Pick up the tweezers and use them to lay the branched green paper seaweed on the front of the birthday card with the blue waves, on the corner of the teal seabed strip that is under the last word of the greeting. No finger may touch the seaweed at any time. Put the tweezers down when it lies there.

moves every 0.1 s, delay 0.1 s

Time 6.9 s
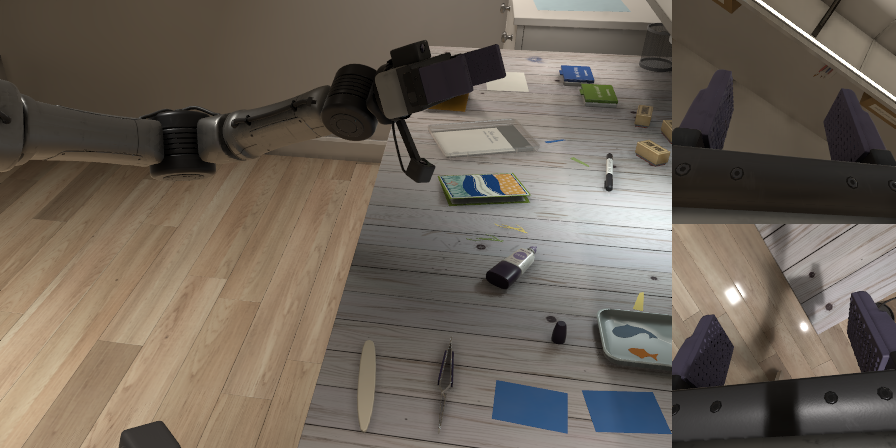C533 R469607308534581549584498445094e387609261 L541566433577459451559515579075e439616492

L516518496491502517500
L515519495491502517500
L514520494491502516500
L514519494491502516500e507503491
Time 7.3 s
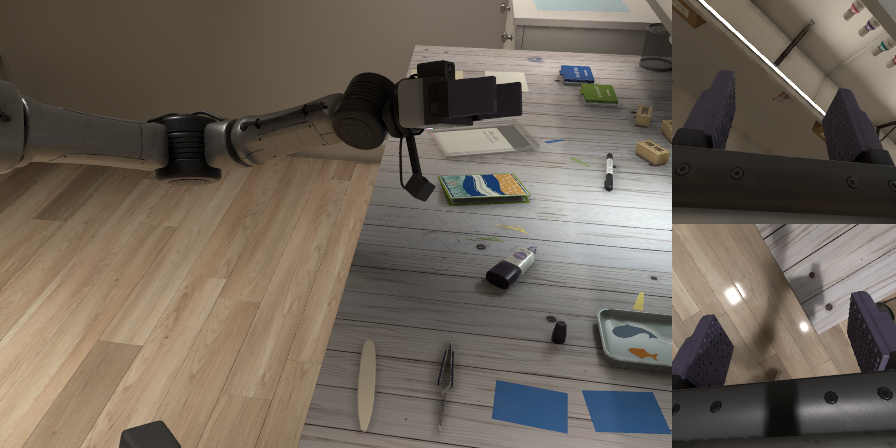C533 R469607309534581549584498445094e387609261 L548574431584473453554540574072e441617489

L513520494492502517500e507502491
L511520493492502517500
L510521492492502517500
L509521492492502517497
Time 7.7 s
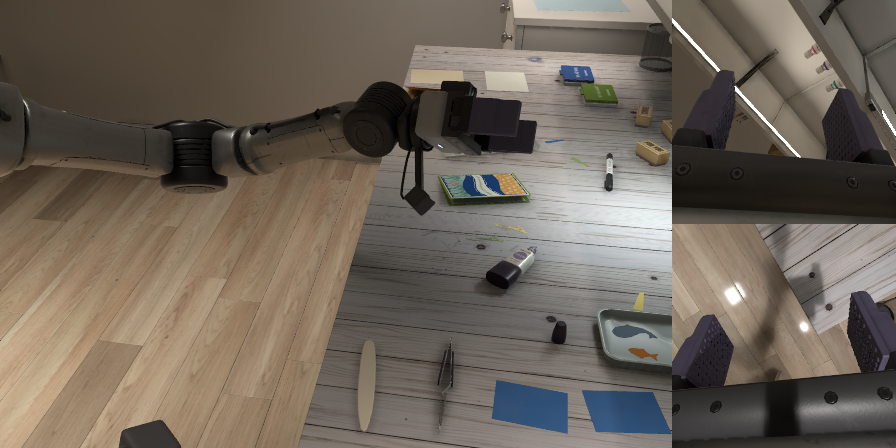C533 R469607309534581549584498445094e387609261 L553582428587488453544561566072e444618485

L508521491492502517500
L507521491492502517500
L506520491493502517500
L505521490493501517500
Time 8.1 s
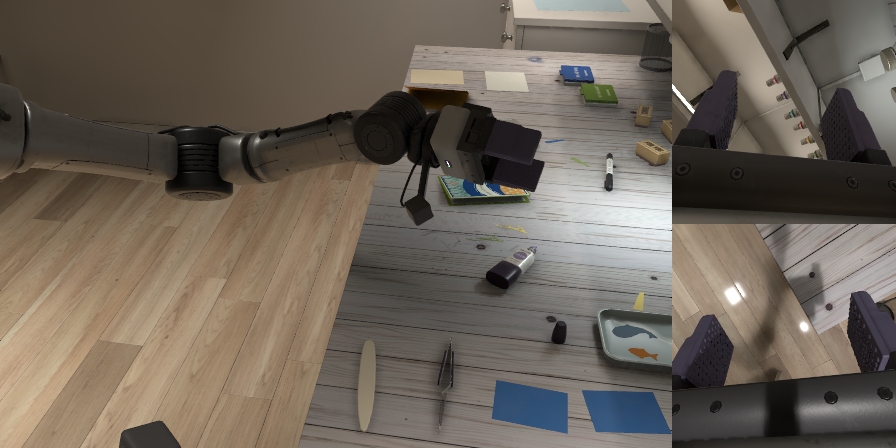C533 R469607308534581549584498445094e387609261 L556591425587505450528578556069e447619481

L503520489493501518500
L502520489493502518500
L501519489493502518500
L500518490494501516497
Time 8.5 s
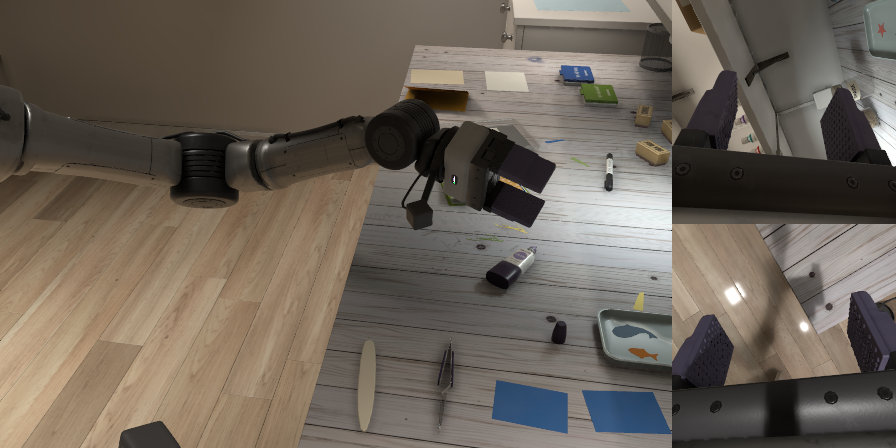C533 R469607308534581549584498445094e387609261 L558600420582522447507588547069e450619477

L499510494496500510500
L500504498499500504497
L500501500500500501497
L500500500500500500497
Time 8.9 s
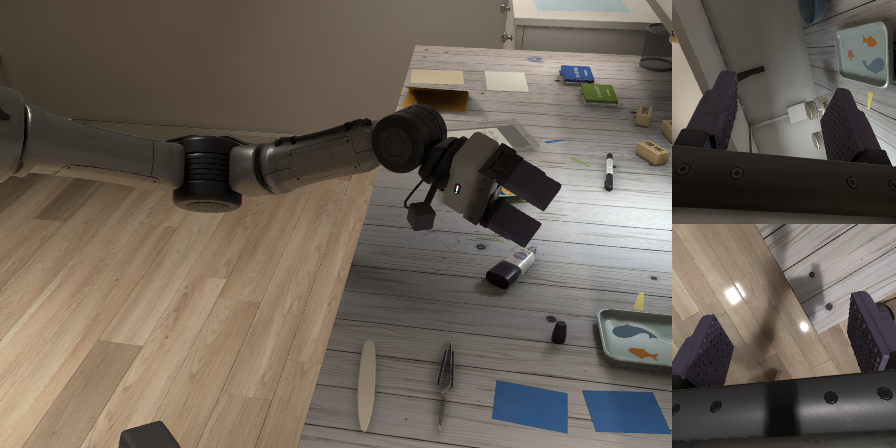C533 R469607308534581549584498445094e387609261 L557604418578530445496590543067e451619475

hold
hold
L499507495498501507500
L498514491495501514500
L496517488494501518500
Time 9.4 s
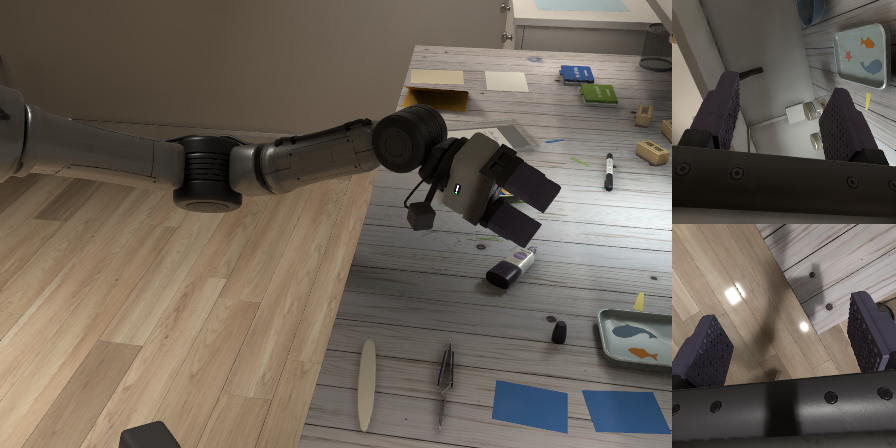C533 R469607309534581549584498445094e387609261 L557605417577532445493591542066e452619474

L495516488494501518500
L494515488495501518500
L493514489495501518497
L492513489495501519500
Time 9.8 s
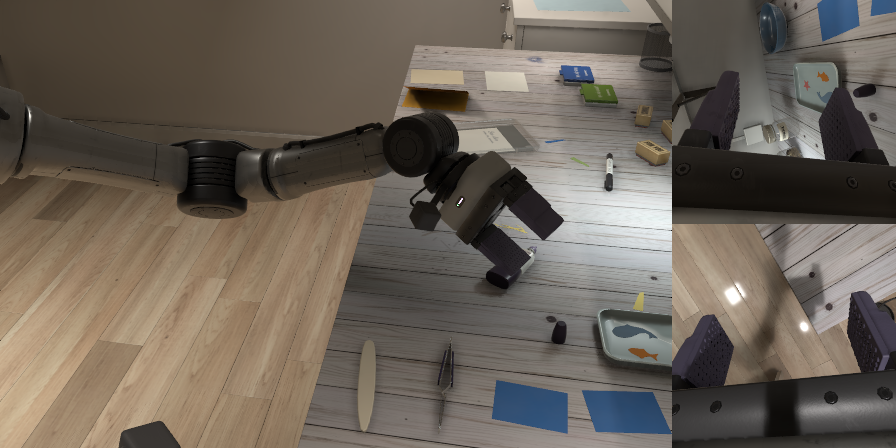C533 R469607308534581549584498445094e387609261 L555612412566546440469589534066e454619470

L491512489495501519500
L491511489496501518500
L490510490496502518500
L489508490496501518500
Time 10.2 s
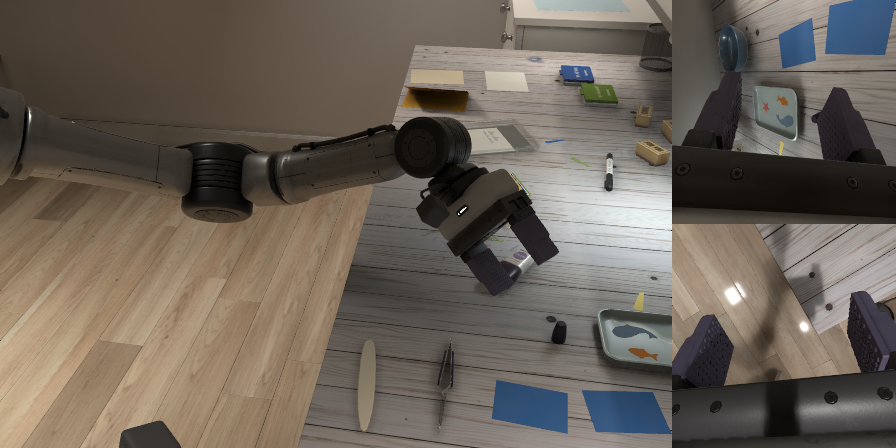C533 R469607309534581549584498445094e387609261 L552617407551558436446579529063e457618466

L488507491496501519500
L487505491497501519497
L487504491497501519500
L487502492497501518500
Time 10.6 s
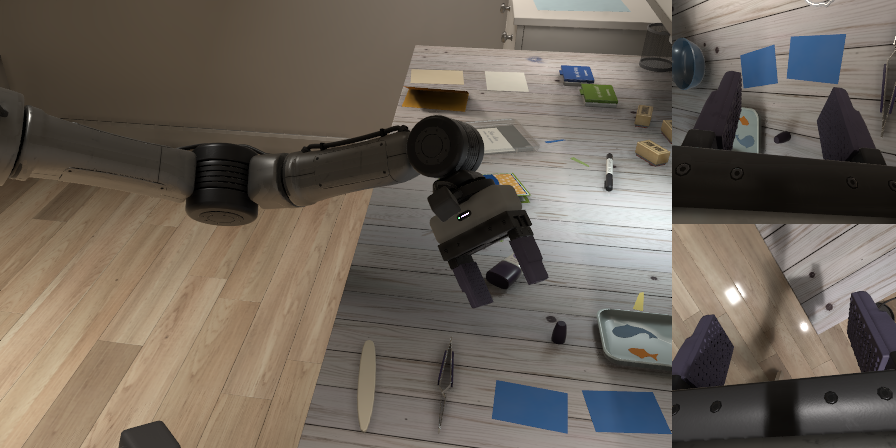C533 R469607309534581549584498445094e387609261 L546620403532565432427563526063e459617462

L486501493497501518496
L485499494498502519500
L485497494498502519500
L485495495498502519496
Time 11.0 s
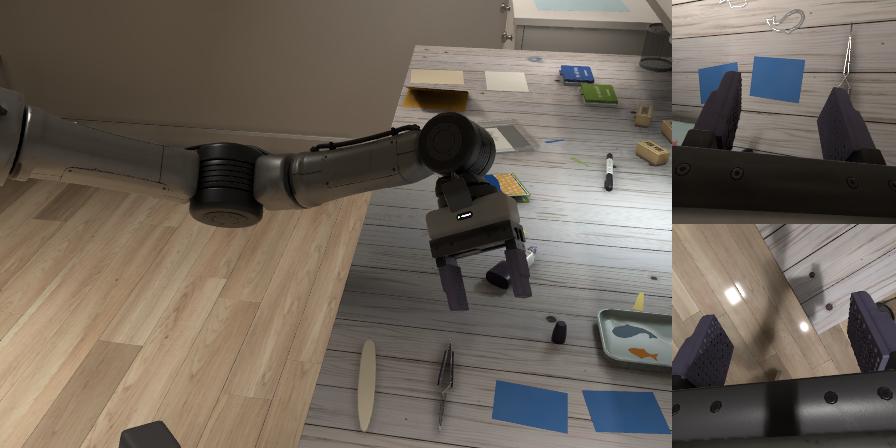C533 R469607309534581549584498445094e387609261 L540621400512569428412541525062e462615459

L485494495498501519500
L485492497499502519500
L486490497499502518500
L489490498499502515500
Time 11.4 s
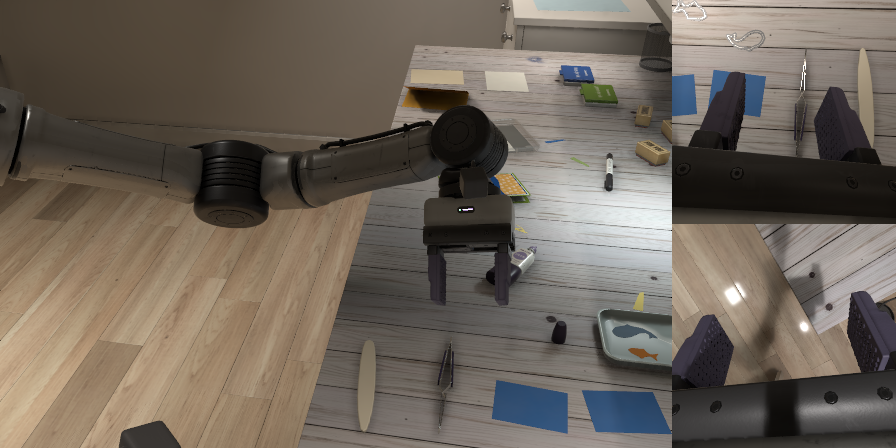C533 R469607309534581549584498445094e387609261 L534618398491567427405516526058e464613455

L492493499500501511500
L495496500500501506500
hold
hold
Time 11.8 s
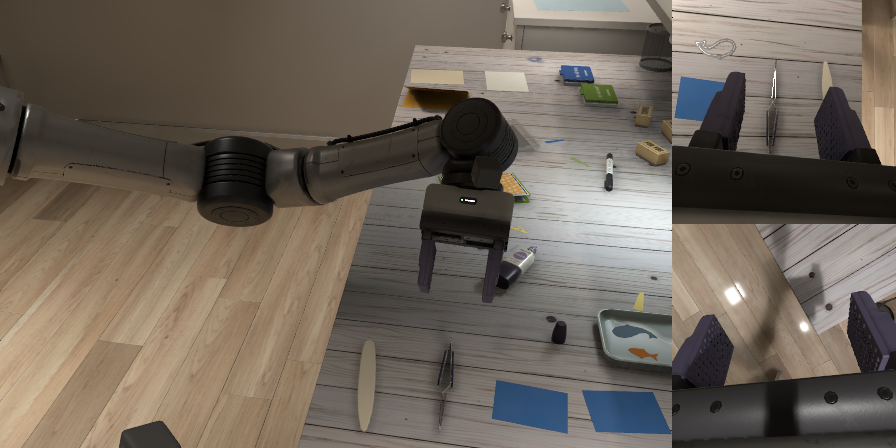C533 R469607308534581549584498445094e387609261 L530615398479564427404500528058e465611453

hold
L500510499500499500493
L500521498500498500483
L499532497500497500500
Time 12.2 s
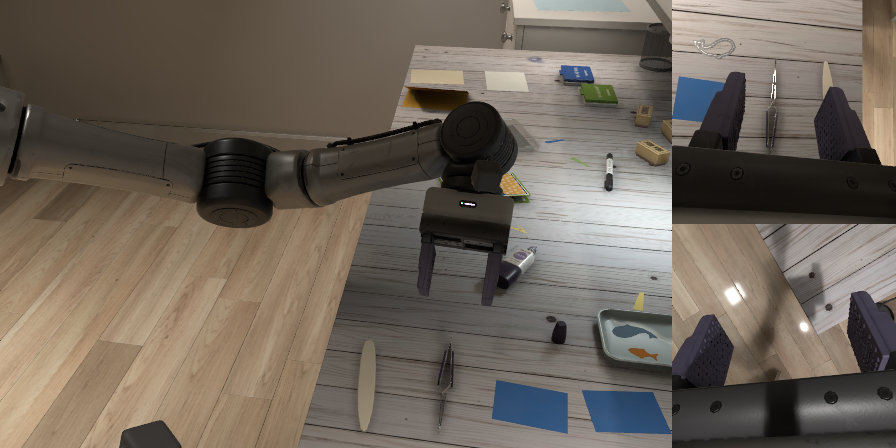C533 R470607309534581549584498445094e387609261 L530618397479564426404500527058e465611453

L499538496500497500474e491516504
L499539496500497500500
L499536497500497500491
L499529498
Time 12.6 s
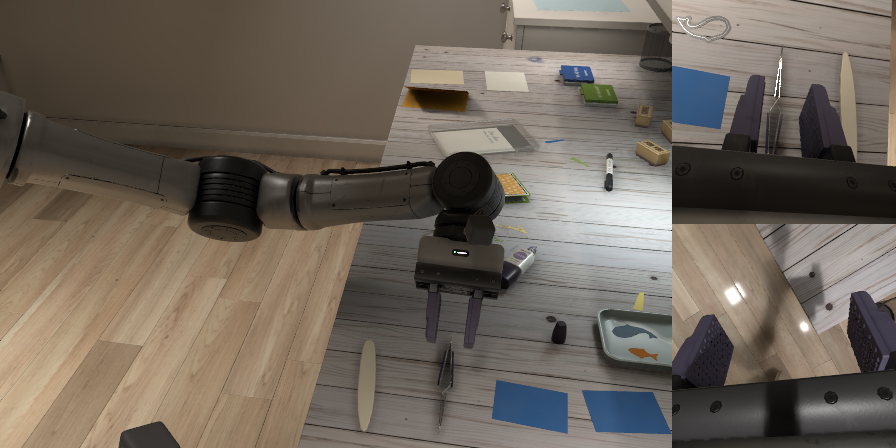C533 R469607308534581549584498445094e387610261 L530633396482564425403500523030e462618454

L500523498
L501518499
L501515500
L500509501
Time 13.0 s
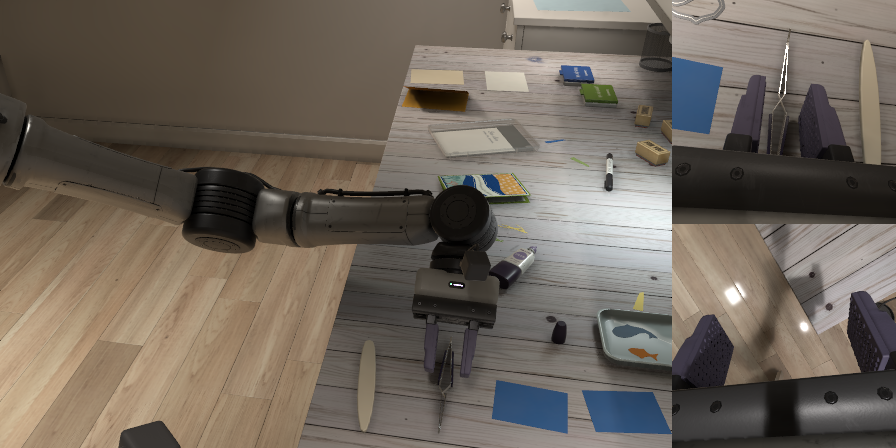C533 R469607308534581549584498445094e387609261 L530643395483564425402500522030e460622453

L499503500
hold
hold
L500502500
L500504500
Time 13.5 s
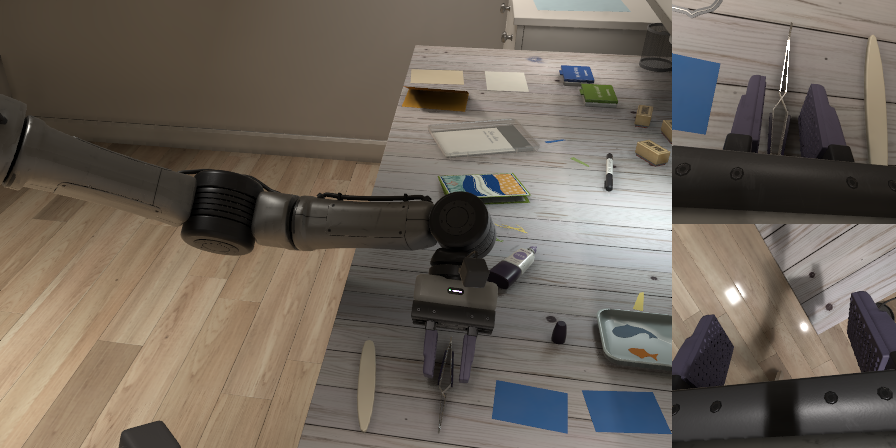C533 R469607308534581549584498445094e387609261 L530644395483564425402500522030e459623453

L500505500
L500503500
hold
L500500500500500500482
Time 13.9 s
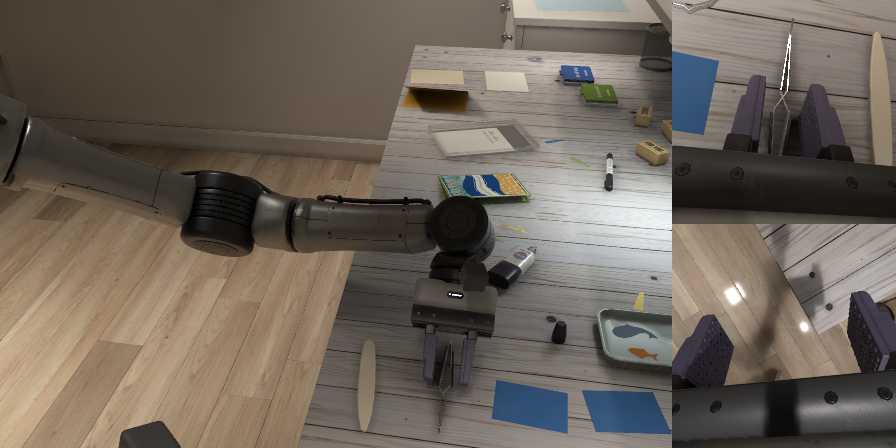C533 R469607308534581549584498445094e387609261 L530646395483564425402500522030e459623453

hold
hold
hold
hold
hold
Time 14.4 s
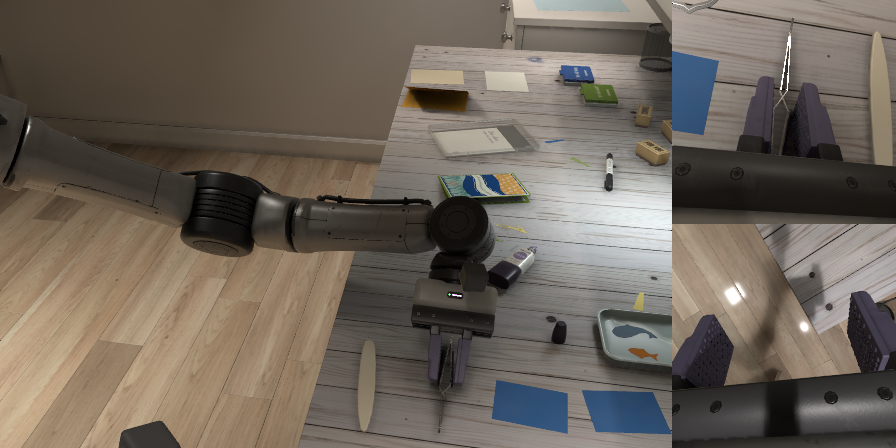C533 R469607308534581549584498445094e387609261 L530646395483564425402500522015e459623453

hold
hold
L500492504501502499500
L501483509503505499500
L503477519505510498500
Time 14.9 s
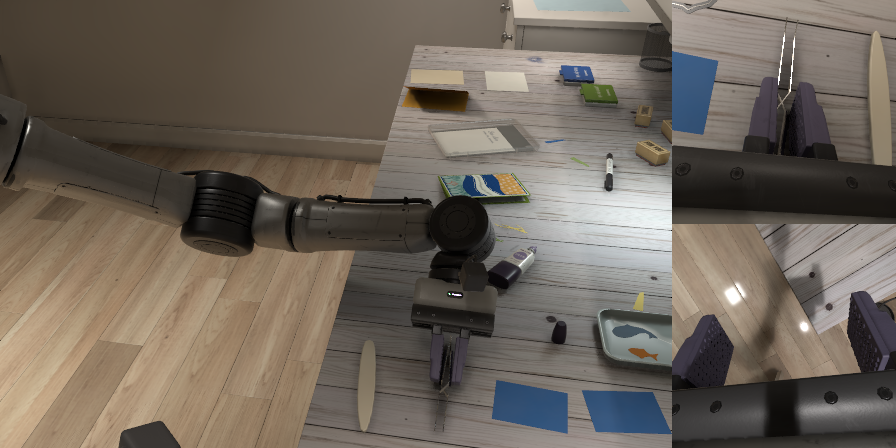C533 R469607308534581549584498445094e387609261 L529645396482565426403500523014e460623453

L504477527507514497500
L504480532508516496500
L504484533508516496500
L504488534508516495500
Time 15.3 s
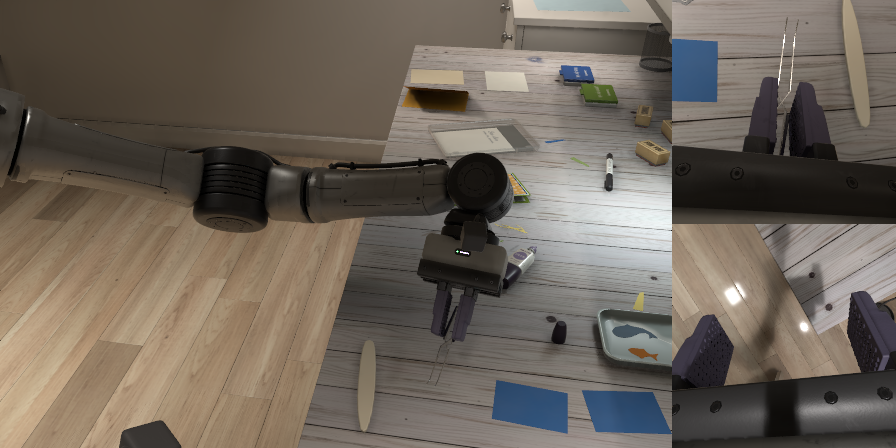C533 R470607309534581549584498445094e387609261 L531636406472572436409501541014e464613454

L504492534507517494500
L505496535507517494500
L506497535507516494500
L506497535507516493500
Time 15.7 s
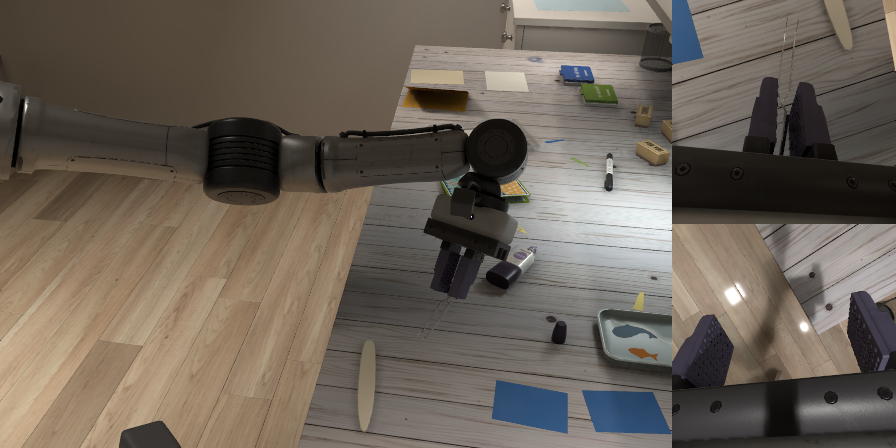C533 R469607309534581549584498445094e387609261 L533632421465581452422503562014e468603454

L505498536507517493500
L505498536507517493500
L506497536506517493500
L507497536506516493500
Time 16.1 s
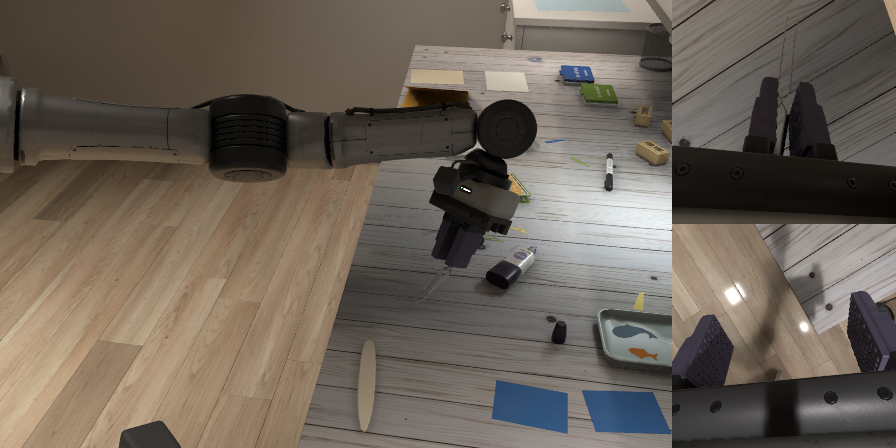C533 R469607309534581549584498445094e387609261 L535631436464588470439503579014e470595454

L507497536506516493500
L507497535505517492500
L507497535503517491500
L507498535502516491500
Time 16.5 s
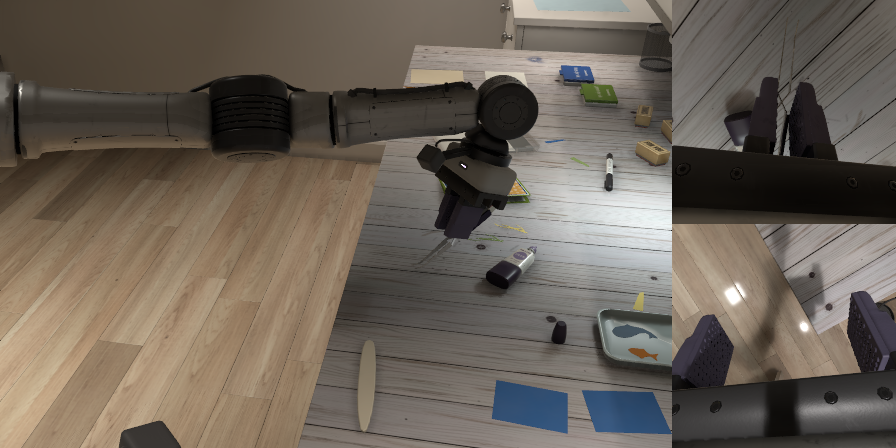C533 R469607308534581549584498445094e387609261 L538629452468594485461501592014e471589455

L507497535502516491500
L508497534501517491500
L508497535501517490500
L508497534501516490500
